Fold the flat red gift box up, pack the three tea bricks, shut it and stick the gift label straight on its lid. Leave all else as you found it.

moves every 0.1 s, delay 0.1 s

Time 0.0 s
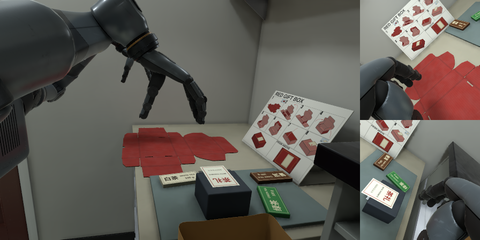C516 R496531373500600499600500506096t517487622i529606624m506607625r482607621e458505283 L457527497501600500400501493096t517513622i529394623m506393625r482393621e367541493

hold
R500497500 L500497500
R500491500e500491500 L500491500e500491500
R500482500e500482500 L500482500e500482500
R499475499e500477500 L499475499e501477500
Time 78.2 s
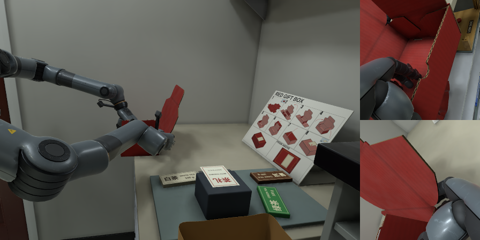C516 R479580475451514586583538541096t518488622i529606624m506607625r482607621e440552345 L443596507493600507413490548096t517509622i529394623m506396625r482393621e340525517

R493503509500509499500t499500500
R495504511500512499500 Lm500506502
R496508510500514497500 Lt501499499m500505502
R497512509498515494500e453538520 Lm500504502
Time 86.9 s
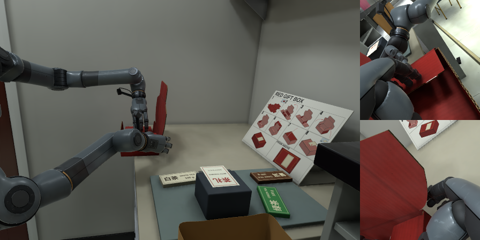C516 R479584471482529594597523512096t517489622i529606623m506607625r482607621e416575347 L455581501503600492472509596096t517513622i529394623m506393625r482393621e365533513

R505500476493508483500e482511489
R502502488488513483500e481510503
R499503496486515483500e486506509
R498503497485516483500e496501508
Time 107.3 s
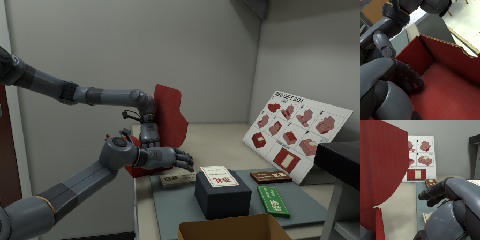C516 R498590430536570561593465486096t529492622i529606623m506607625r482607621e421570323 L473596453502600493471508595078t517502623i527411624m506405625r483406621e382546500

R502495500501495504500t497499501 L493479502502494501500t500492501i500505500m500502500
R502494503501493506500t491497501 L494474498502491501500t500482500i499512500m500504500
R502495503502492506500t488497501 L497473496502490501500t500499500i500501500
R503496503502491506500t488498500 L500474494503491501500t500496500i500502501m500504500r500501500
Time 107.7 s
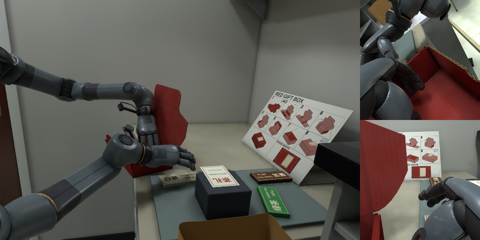C516 R499588431525571566596473494096t525488622i529606623m506607625r482607621e424567320 L470585453501600496460504592052t517486624i527421624m506413625r484415621e378542504

R503496503501491506500e515483492 L501475491502491501500t500505500i500495500
R502494504501491506500 L502479489502490501500
R501495504501491506500t499500500 L504484487502490501500
R501497503501493504500 L506491485502493501500
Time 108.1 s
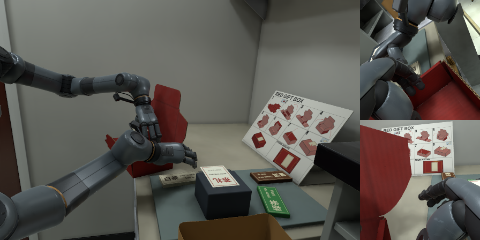C516 R500586432511571569598480505096t517487622i529606623m506607625r482607621e429561318 L471577450500600499449501586058t517490624i527416625m506415625r484415621e378539505

R500499501 L510496484
R499500501 L509501487
R499500502 L505505493
L502504498
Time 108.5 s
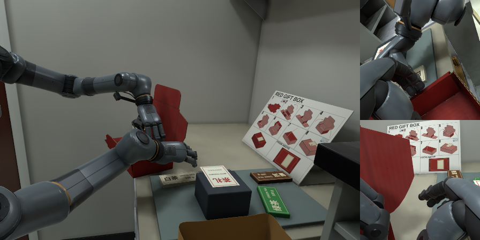C516 R500586433506571570598483509096t517487622i529606623m506607625r482607621e431558317 L474576444500600501446499584058t517490624i527416624m506415625r484415621e383539503

L500502499
hold
hold
L500500500
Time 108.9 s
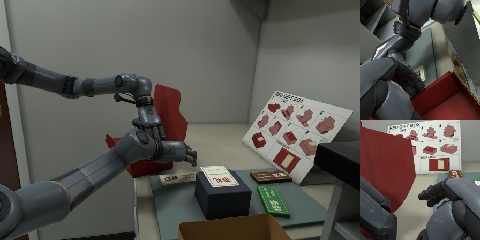C516 R500586434506571570598483509096t517487622i529606623m506607625r482607621e431559318 L474577443500600500446500584058t517490624i527416624m506415625r484415621e383540502

hold
R499499500
R498498499
hold
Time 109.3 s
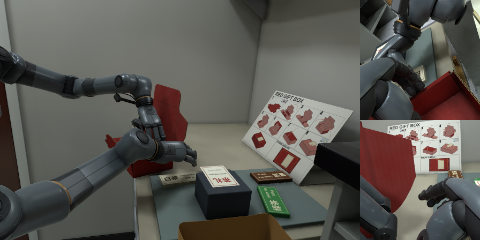C516 R499586433506571570598483509096t517487622i529606623m506607625r482607621e431558317 L474577443500600500446500584058t517490624i527416624m506415625r484415621e383540502

hold
hold
R499500501 L497501499
R497500501 L495503498e496498503
R496500501500501500500 L496506499
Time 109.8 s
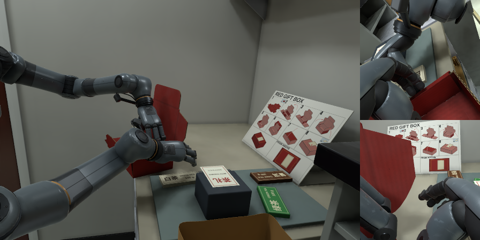C516 R499585433506571570598483509096t517487622i529606623m506607625r482607621e431559317 L474577443500600500446500584058t517490624i527416624m506415625r484415621e383540502

R496500502 L498508500
L500510500
R499501501 L500513501
R500501502 L499516501500500501500
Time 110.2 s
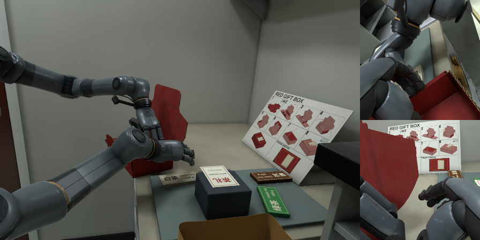C516 R497585434507571570598483508096t517488622i529606623m506607625r482607621e430559318 L473579442501600500446501584058t517490624i527416624m506417623r484415621e382540503

L499518502m500497502
R501501502t500499500
L498517503m500495504
Lm500494505
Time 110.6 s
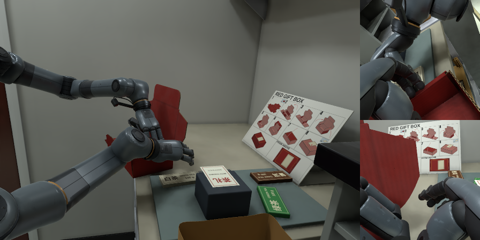C516 R497585434507571570598482508096t516488622i529606623m506607625r482607621e430559318 L473580442504600498446503584057t517491624i527416624m506419621r484415621e381541503

Rt501498500 Lm500493505
hold
Rt502498499 Lm500492505
Li500499501m500491506
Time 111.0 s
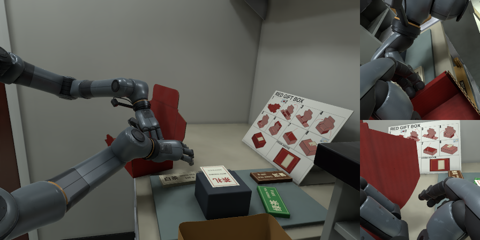C516 R497585434507571570598482508096t516488622i529606623m506607625r482607621e430560318 L473580442504600498446504584057t517491624i527416624m506419622r484415621e381541503

Rt502498500 Lm500490506
Lm500489505
Lm500488505
R504502499t501508502i500495502m500495500r501494500 L499510502t500503500i500499500m500484504r500498500
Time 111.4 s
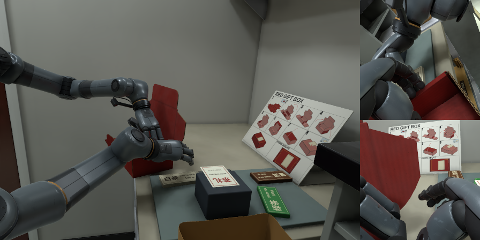C516 R497585434507571570598482508096t516487622i529606623m506607625r482607621e430559318 L473580442504600498446504584057t517491624i527415625m506419624r484415621e381541503

R508502493t501514502i499490502m500490500r501489500 L499493502m500483504
R509497487497498499500t500515502i499489501m500489500r501488500 L498484506502495504500i500499499m500484502
R502485484492494497500i499489500m500489500r501488500 L494483516500484501500m500497499
R492475482487489494500i499491499m500489499r501494500 L488487525499475499500m500506498
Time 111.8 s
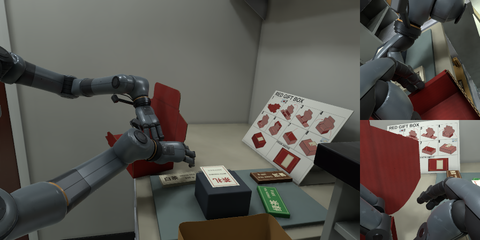C516 R500585430506573568598482511080t517500624i528595625m506597625r483595621e433554313 L473575445501600499441501581068t517493624i527414625m506402628r484414621e378539506

R486476480484485494500i500497500m500496500r500495500e520447475 L484491528499472498500m500509498
R484480479482483495500t500502498i500496500m500495500r500496500 L486493529498472497500m500508498
R485484477481482495500t500497500m500498500 L488495528498472497500
R484485476481480495500t500507501i499491500m500494500 L488497528497473498500
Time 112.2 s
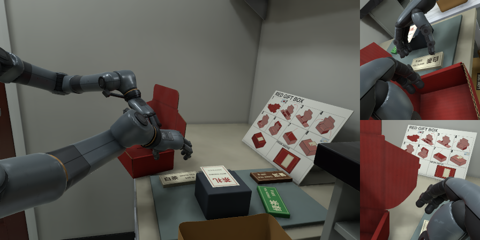C516 R493575421499587549591480536068t517504624i527588625m506589625r484588621e439532303 L467571457505600497414506550064t517493624i527414624m506412625r484413621e363538512

R482485476480479495500t500502500i500499500m500499500 L485502528495473497500
R480486484481481495500t500500499 L483507528494473496500
R479489500484484495500t500498499 L483509528493473495500
R480494518488486495500t500498500i500500499 L484512526494473495500
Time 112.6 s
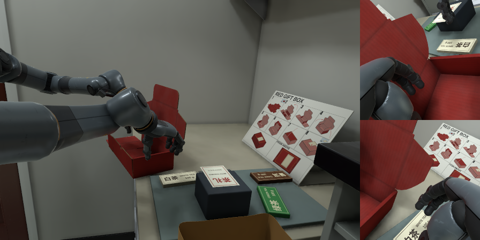C516 R486570412495596526578487561063t517507624i527585625m506586625r484587621e440518300 L463572468511599493402512516064t517493624i527414624m506413625r484413621e352538513

R482499534491486495500t501510500i500494500m500497500 L487516523494473495500
R486502541493484495500t500501500i500501500m500501500 L491524517495474494500
R490504540494479496500t500502500i500500501m500499500e516495540 L496534509498475493500
R493505537494475497500t500497500i500504500m500502500 L500539503500480494500
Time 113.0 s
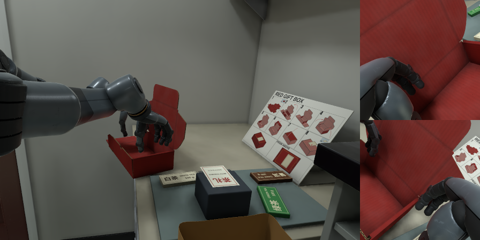C516 R479569424498599511562492578058t517510624i527583625m506585625r484587621e446516311 L458578478522597490405519476064t517493624i527414624m506413625r484413621e339546510

R495505535494473498500m500501500 L504538501500490497500
R496506534495473498500 L509529503500499499500
R497508532497473498500 L516515507500505500500
R498510529499473499500 L520504509500509500500
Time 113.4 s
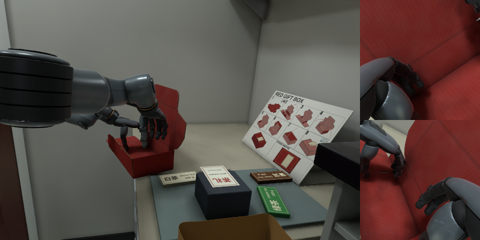C516 R478572439499600501527499596063t517507624i527587625m506587625r484587621e452512329 L459593479529596494412524459064t517494624i527414624m506413625r484413621e338559502

R499511527500472499500 L521500508500512500500
R499509522501477499500 L521500507500513500500
R499505511501488500500 L521500507500513500500
L517499507500510500500
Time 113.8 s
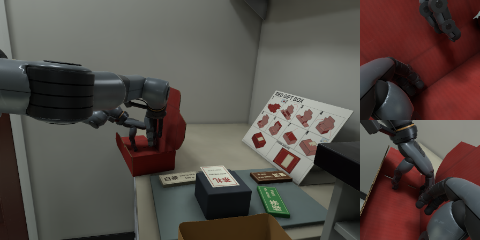C516 R477576451500600499489500599063t517507624i527587625m506587625r484587621e452517344 L468594482527596490406524474063t517493624i527414624m506414625r484413621e345555506

L508498503500505500500
hold
hold
hold
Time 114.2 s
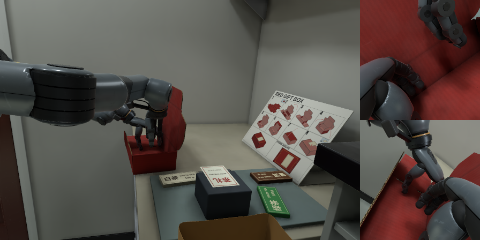C516 R478576451499600500486500599063t517507624i527587625m506587625r484587621e452517345 L473594484526596487404524483063t517493624i527414624m506414625r484413621e349551508

hold
R500500500
R502507501 L495497501
R505523505 L485491504e485487507
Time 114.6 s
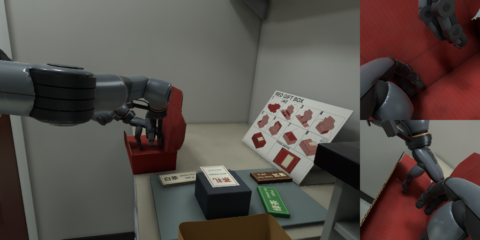C516 R477576451500600500486500599063t517507624i527587625m506587625r484587621e452517345 L473594484526596487404524483063t517493624i527414624m506414625r484413621e349551508

R506538507500500499500 L477486514498501501500
R504545505e495519512 L477486530494504504500
R501541502 L479487541490505507500
R501529500 L481484545489505508500e493445515
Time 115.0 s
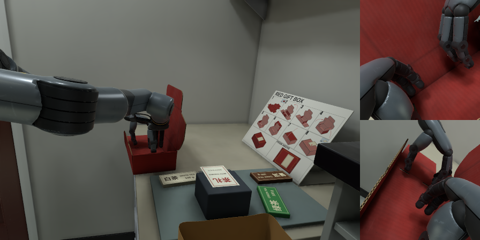C516 R479590453500600500486500599063t517507624i527587625m506587625r484587621e451524350 L465590490523596483403521485063t517494624i527414624m506414625r484413621e342541513

R501518499 L481484545490505508500e495461508
R500515499 L481484545490506508500e500477504
R499513499t500498500 L489485543487505509500e510497501
R500514499t500504500i500498500m500499500 L510488539482502511500
